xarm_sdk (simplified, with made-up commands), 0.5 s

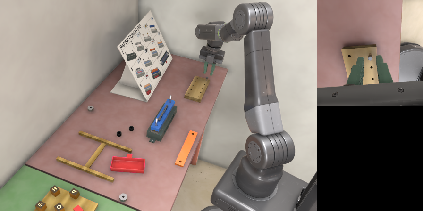R 485 -407 71, 0 0 -100, -97 -23 0, 22. Base. Camera 18 801 908, 40 -65 -65, -82 -57 7
arm.set_servo_cartesian([484.9, -407.0, 71.3, -180.0, -0.1, -76.8])
arm.set_gripper_position(168)
base.move(0.0, 0.0, 0.0)

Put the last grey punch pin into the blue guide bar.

arm.set_servo_cartesian([484.5, -405.0, 53.2, -180.0, -0.1, -76.8])
base.move(-0.1, -0.1, 0.0)
